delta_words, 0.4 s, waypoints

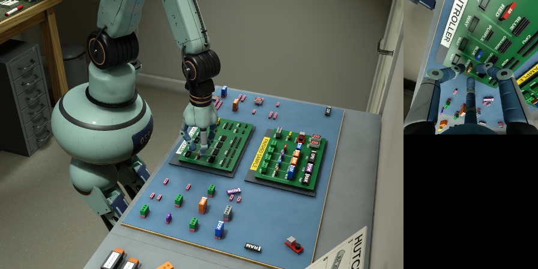R 1 761 1050, 0 100 0, 94 0 -33, 24, tips 0 -20 147, 17 10 147, -17 10 147. Base. Camera 1684, 0 56 83, 100 -1 0

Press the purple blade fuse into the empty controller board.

R left 4 up 11 near 13 tipaway 0 close 2t500501500i499500500m501500500 B500500500
